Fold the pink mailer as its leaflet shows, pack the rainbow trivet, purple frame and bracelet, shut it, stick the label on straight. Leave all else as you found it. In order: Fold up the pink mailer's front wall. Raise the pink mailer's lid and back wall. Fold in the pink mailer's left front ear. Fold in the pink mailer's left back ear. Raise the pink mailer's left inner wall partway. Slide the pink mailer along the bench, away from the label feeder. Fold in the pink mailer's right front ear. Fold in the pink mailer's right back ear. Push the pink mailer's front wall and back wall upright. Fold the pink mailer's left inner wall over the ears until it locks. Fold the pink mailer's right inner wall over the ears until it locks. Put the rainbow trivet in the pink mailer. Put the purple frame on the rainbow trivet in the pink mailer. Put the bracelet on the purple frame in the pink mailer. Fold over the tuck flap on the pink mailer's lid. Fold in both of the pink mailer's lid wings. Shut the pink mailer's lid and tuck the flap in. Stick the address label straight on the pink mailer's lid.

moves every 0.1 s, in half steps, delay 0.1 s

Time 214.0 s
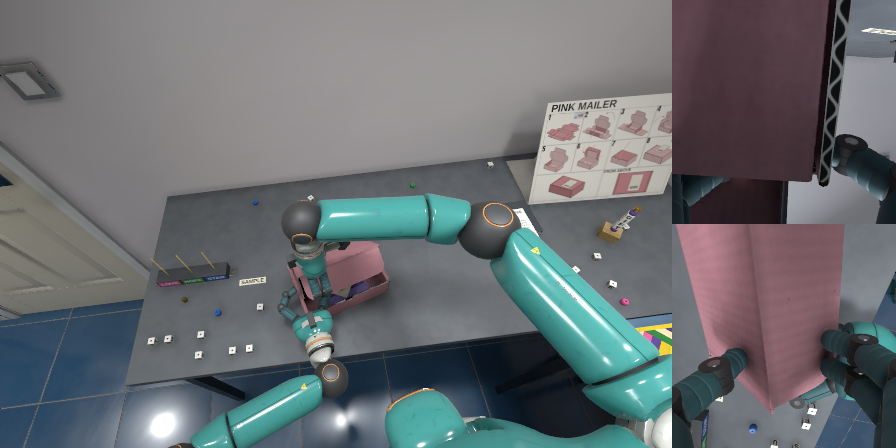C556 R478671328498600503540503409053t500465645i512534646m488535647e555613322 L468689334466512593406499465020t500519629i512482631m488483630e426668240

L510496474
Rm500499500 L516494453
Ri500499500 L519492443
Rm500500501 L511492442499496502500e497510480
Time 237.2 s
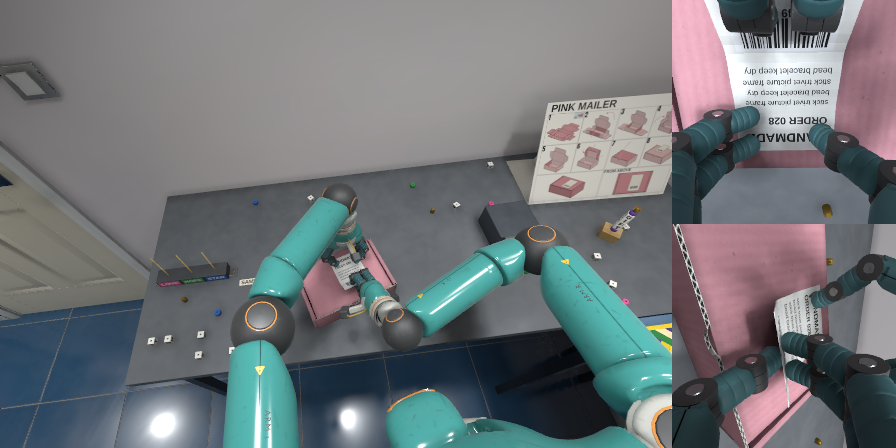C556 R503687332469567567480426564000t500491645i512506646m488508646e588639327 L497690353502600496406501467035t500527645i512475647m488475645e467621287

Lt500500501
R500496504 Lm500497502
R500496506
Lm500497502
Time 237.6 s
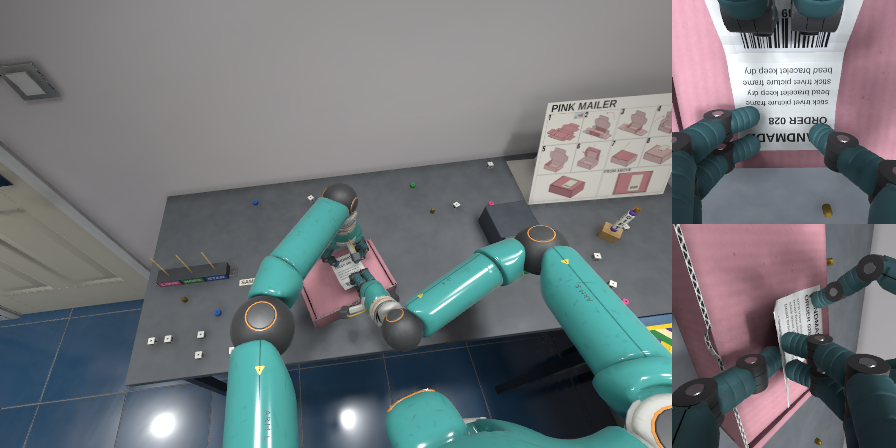C556 R503687332469567567480426564000t500491645i512506646m488508646e588639327 L497690353502600496406501467035t500527645i512475647m488475646e467621287

Lt500501501m500497503
hold
Lm500496503
L496514499
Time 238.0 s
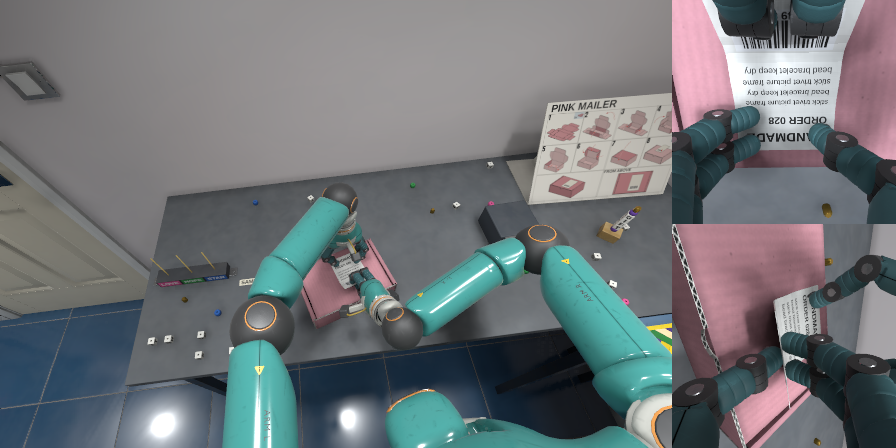C556 R503687332469567567480426564000t500491645i512506646m488508646e588638327 L497690353502600496406501467035t500527646i512475647m488475646e467621287

L496510499m500495502
L500508496497498501500m500495502
L502508488m500495502
L505508481496496500500m500494502
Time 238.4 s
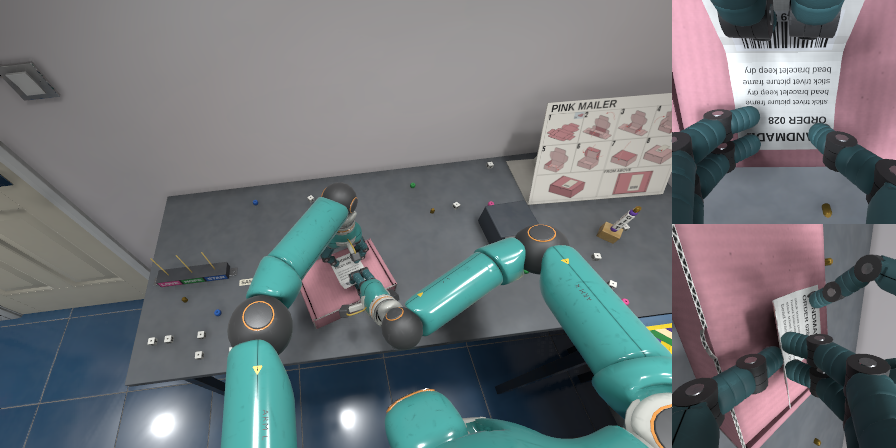C556 R503687332469567567480426564000t500491645i512506646m488508646e588638327 L497690352502600496406501466035t500527646i512475647m488475647e465621287

L509508478494496500500t500501500
L509510478494496500500t500500499
L508510479496496500500
L508510479496496500500m500496501
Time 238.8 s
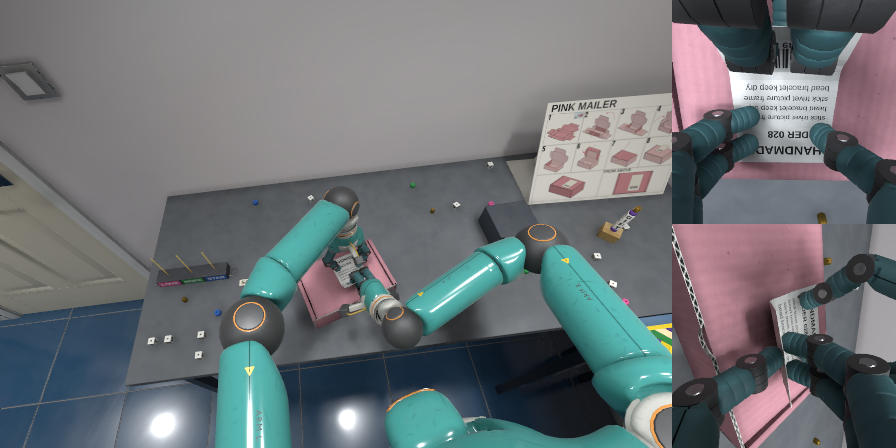C556 R503686332469567567480426564000t500491645i512506646m488508646e588638327 L498690349503600495407501463037t500528646i512475647m488473647e463620286

L509510478494496500500
L507514481i500499500
R501500498501498496500t500501500i500500501m500501500 L504518489
R501500498502496494500t500499500i500502500m500502500 L503520493497500501500m500498501
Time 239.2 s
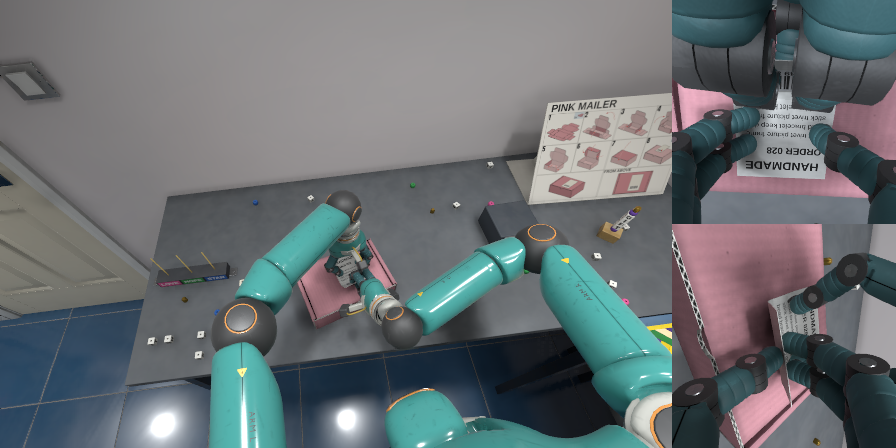C556 R503686332469567567480426564000t500491645i512506646m488508646e588638327 L500690346504600494408501460036t500527645i512475646m488473647e460620286

R501500498502496494500t500497500i500503500m500503500 L500520494
R501500498502496494500t500496499i500505499m500504500 L500520494
R501498496504496495500t500493499i500509500m500507500 Lt500498500i500502500m500500501
R502498494501498496500t500494499 Lt500495499i500504499m500504500
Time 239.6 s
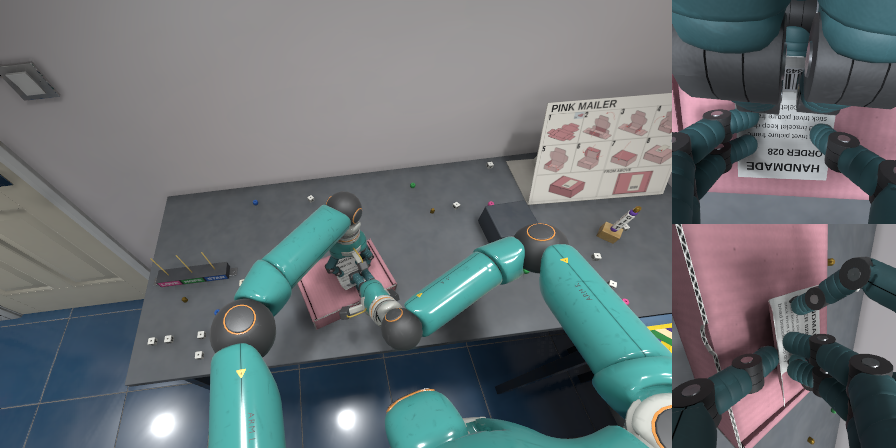C556 R503687332470567568474426562008t500485646i512509646m488511646e587637327 L500690346504600494408501460037t500528645i512474646m488473646e460620286

R504498491t500496499i500506501m500505501 Lt500492498i500506498m500506499
R504496489496500499500 Li500505499
R505496487494500498500i500502501 Lt500495499m500504500
R506496485493500497500 Lt500499501i500499501
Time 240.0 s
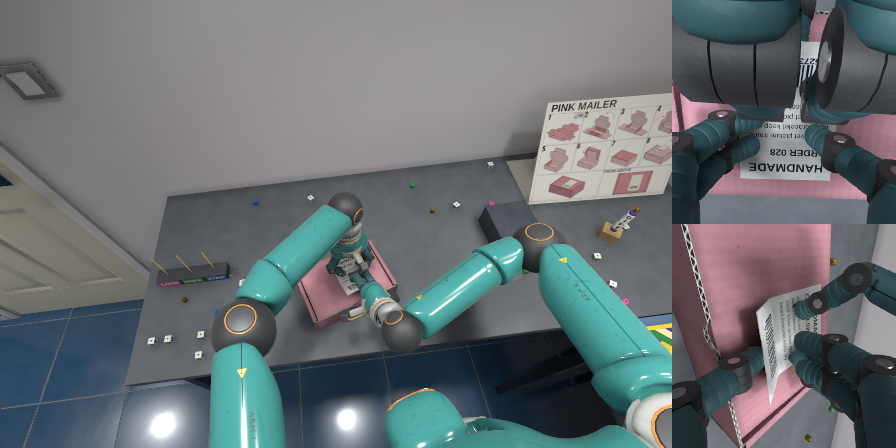C556 R504687330471568567473427562021t500478646i512516646m488516647e587637327 L501691345504600494408501460027t500522643i512479645m488477644e460621286

R505496482493500497500t500503498i500501500 Lt500502501m500500502
R505496482493498497500 Lt500503502i500497501m500498503
R505496481491498496500t500504498 Lt500504502i500497501
R507494481491500496500t500504498 Lt500505502m500496503
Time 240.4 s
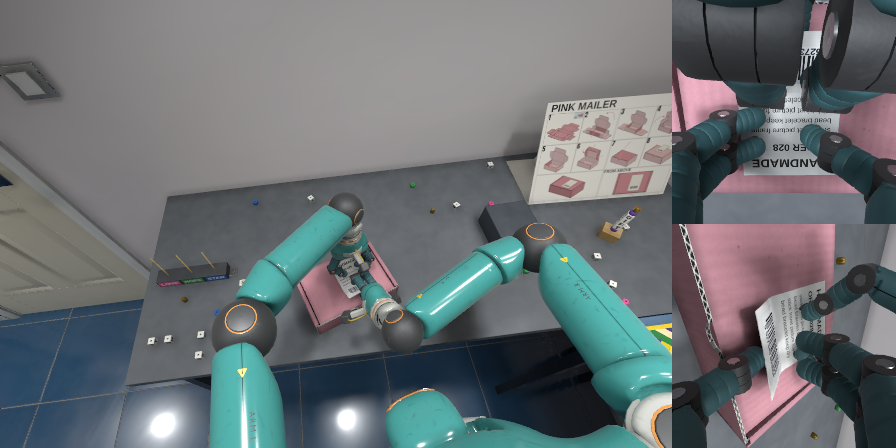C556 R505687329472571564472430565021t500479646i512517647m488516647e587637327 L501691345504600493408501460024t500520643i512479646m488480644e460621286

R507496481491500496500t500505498 Li500498500
R506496483 Li500498500
Rt500505498 Lm500494502
Rt500501500 Lt500504501
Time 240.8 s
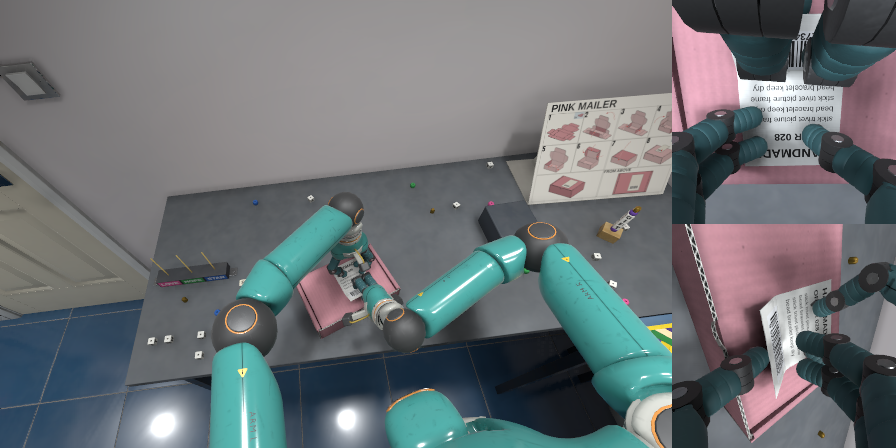C556 R506686326473575561470434568018t500482645i512517646m488516647e587637327 L501690345503600493408500460026t500522644i512476646m488481644e460621286

R499502502498500499500t500499501 Li500499500
R499502504
Rt500499501 Lt500505502
R517492500493498497500 L493508495500496500500m500494503e492494499
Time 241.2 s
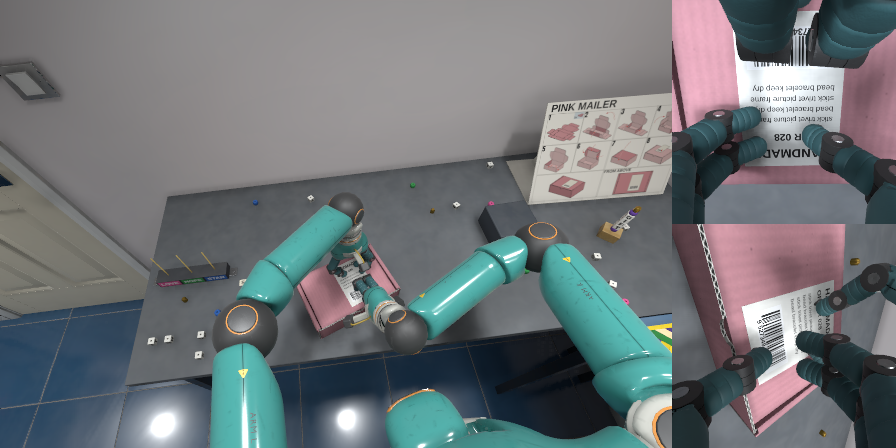C556 R506686325473575560470434569017t500482645i512517646m488516647e587637327 L501690345503600493408500460027t500522644i512476646m488480644e461621286

R549478495481494493500 L492494488503488503500e472482496
R570468503476492489500e580452509 L497488475505488504500e462480492
R576470518478494490500e591446503 L513490460507494503500i500499501m500498501
R574470537486496492500t500492500i500508500m500509500e595448491 L517498461507498503500t500501500i500499500
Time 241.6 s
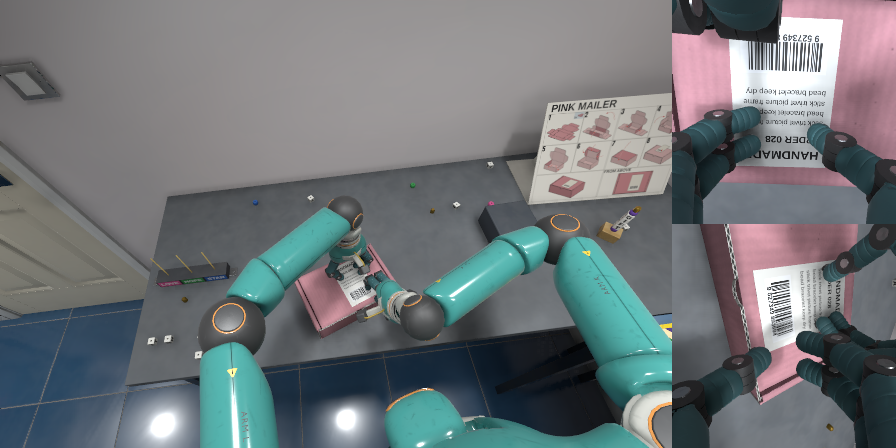C556 R517681325476584549463445575018t500482645i512517646m488516647e603628329 L500689342502600497411500454034t500526645i512475646m488475647e453616284

R571482550488498493500t500483500i500517500m500517500 L511520476i500499500
R569484560489500496500t500476500i500524500m500524500 L505522493
R568486564491500496500t500480500i500520500m500520500 L500518500
R568484564491500495500i500513500 L499508497
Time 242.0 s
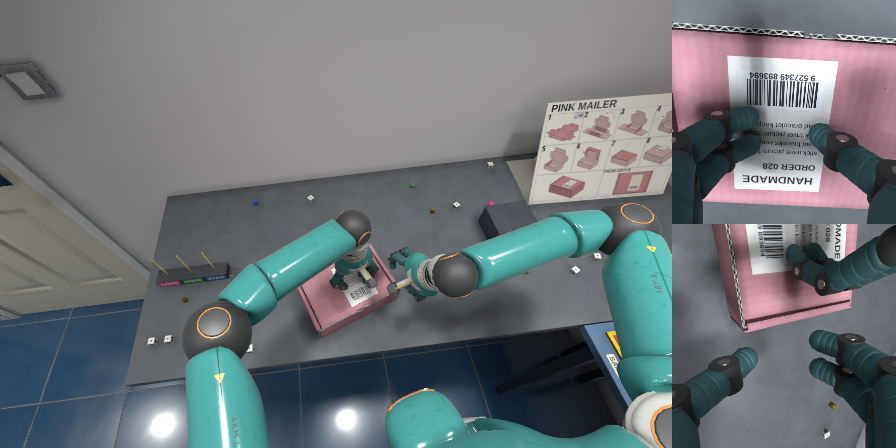C556 R533677336478589541460454579053t500464646i512534647m488534647e622620324 L502690337501600500411501454035t500527645i512474646m488476646e452617283

R566484564491500495500 L500494494499500502500m500498501
R568484564491500495500 L508488479501500503500m500498501
R568482562491500496500 L519488462504500501500
R553486546493500497500 L522500459504500501500
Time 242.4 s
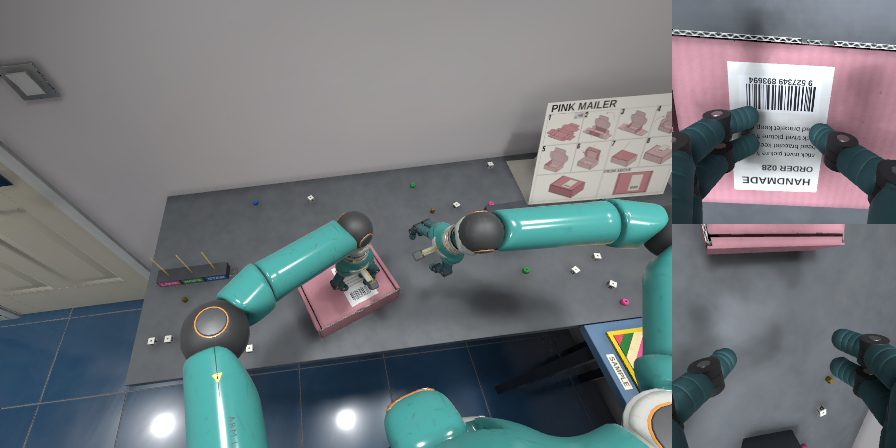C556 R547673350482592535458461582069t500456646i512542647m488542647e634614318 L503689334500600501411500454036t500527645i512474646m488474647e450615283

R526494523 L514516475
L505524493
L500518500
L496512499m500499500
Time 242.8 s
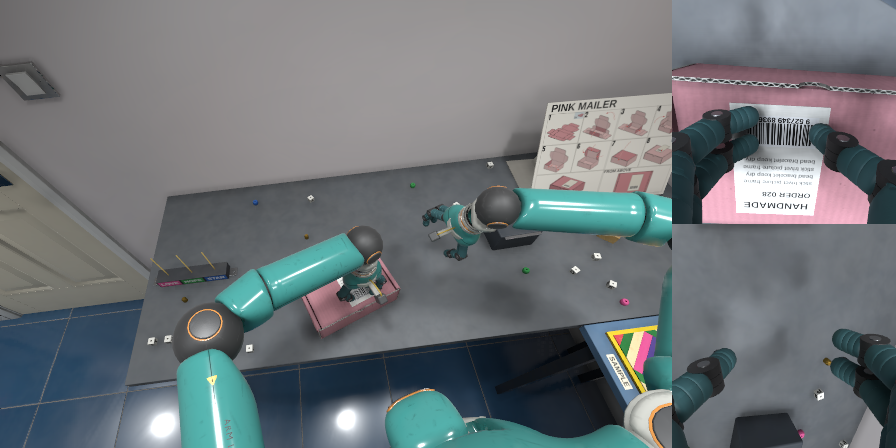C556 R552672355482593533458463583070t500456646i512543647m488542647e636613317 L506691330499600502411501454036t500527645i512474646m488475646e450616282

hold
L496498499
L496472499499500502500
L482452491501504503500t500510500i500491500m500490500e480462490
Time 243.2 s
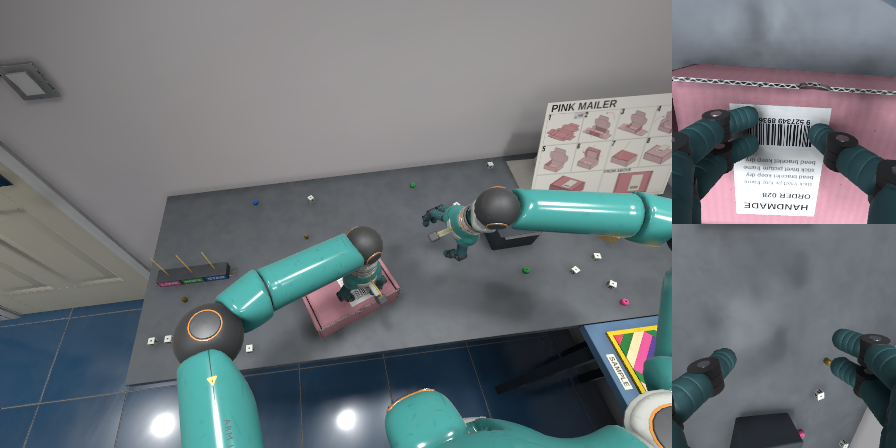C556 R553672355483593533458463583070t500456646i512543647m488542647e636613317 L506691330499600502411500454036t500527645i512474646m488474646e449616282

L456452475502512501500t500517500i500483500m500483500
L432464459498516499500
L422472453496518499500m500490500
L420474452496518499500
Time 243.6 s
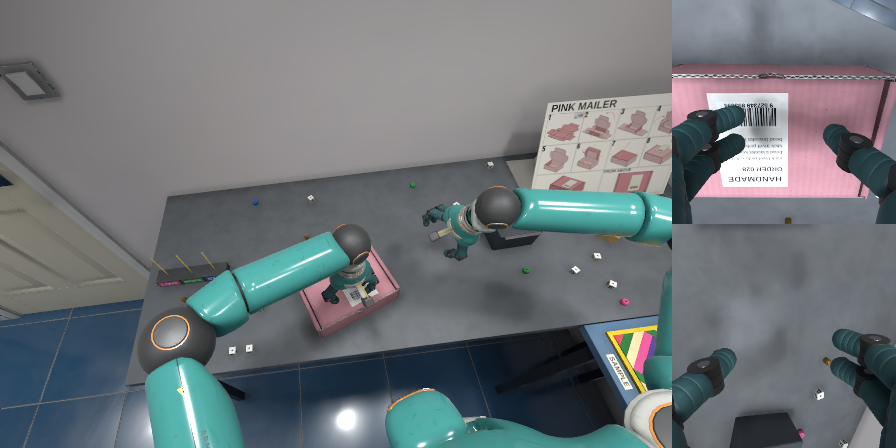C556 R552672355483593533458463583070t500456646i512543647m488542647e636613317 L495680323499600503407500462065t500542645i512460646m488459646e436608275

L420476452498518499500e428478443
Re497492501 L420476452498520499500e434476438
L420476452496520499500e439478434
L419474454496518500500
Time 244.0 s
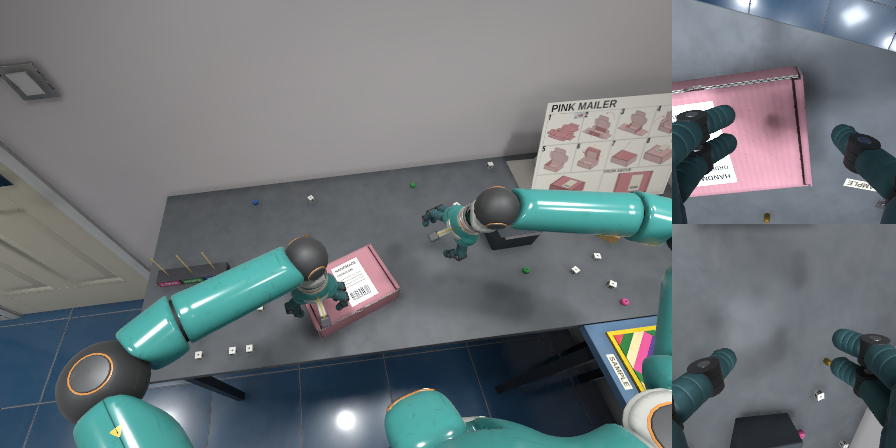C556 R552672355483593533458463583070t500456646i512543647m488542647e636611317 L478675313500600502403500476069t500544645i512457646m488457646e421603261

L420476452497518501500
L439482464498514499500
L470492482
hold
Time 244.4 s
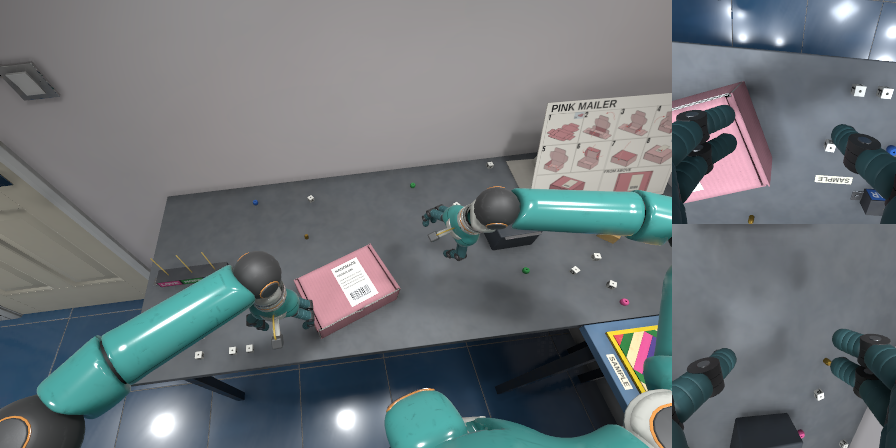C556 R552672354483593533458463583070t500456646i512543647m488542647e636612317 L463670304500600501401500487069t500544645i512457646m488457646e412601249

hold
hold
hold
hold
R501504498
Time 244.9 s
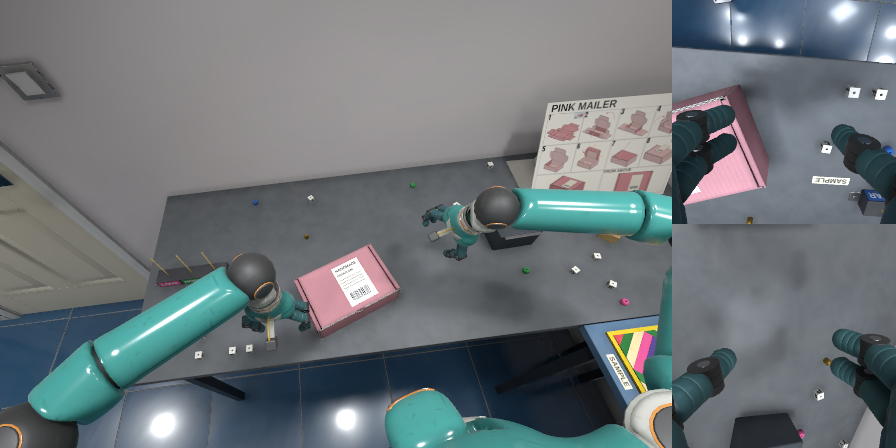C556 R552672355483593533458463583070t500456646i512543647m488542647e636612317 L463670304500600500401500487070t500544645i512457646m488457646e413601249

hold
R501502498
hold
hold
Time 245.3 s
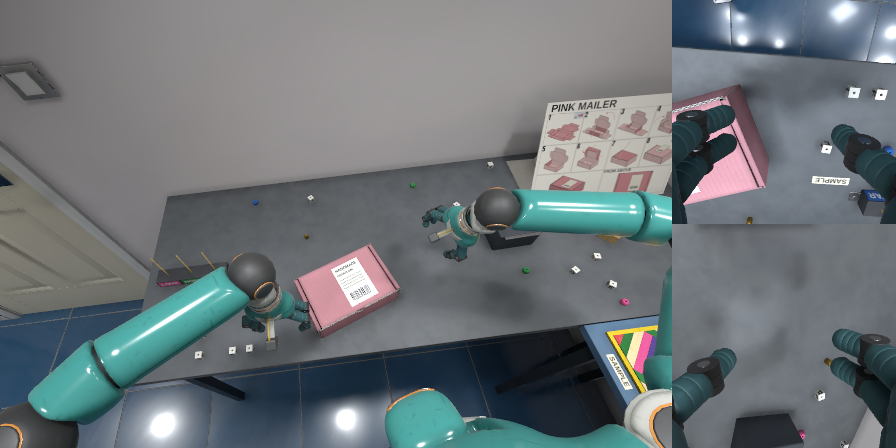C556 R553672354483593533458463583070t500456646i512543647m488542647e636612317 L463670304500600500401500487070t500544645i512457646m488457646e413601249

hold
hold
hold
hold
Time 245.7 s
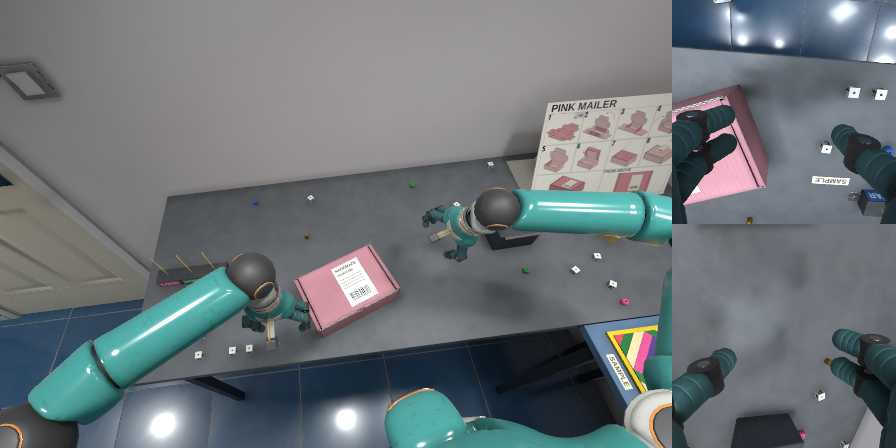C556 R553672354483593533458463583070t500456646i512543647m488542647e636612317 L463670304500600500401500487070t500544645i512457646m488457646e413601249

hold
hold
hold
hold
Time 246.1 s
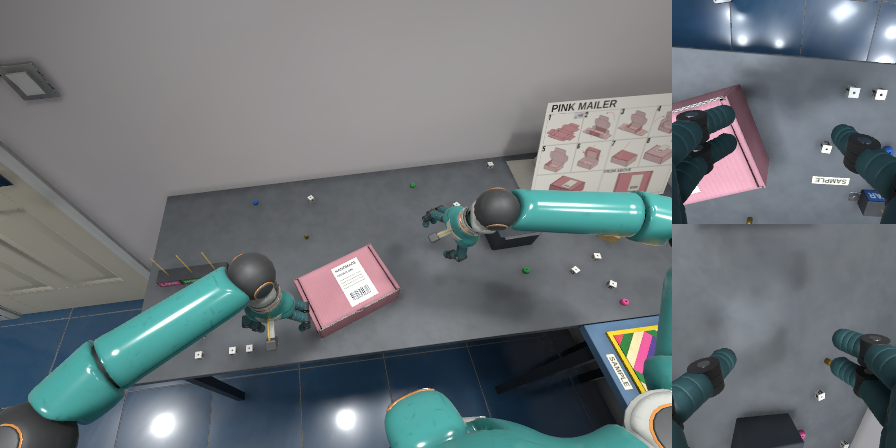C556 R553672354483593533458463583070t500456646i512543647m488542647e636612317 L463670304500600500401500487070t500544645i512457646m488457646e413601249

done
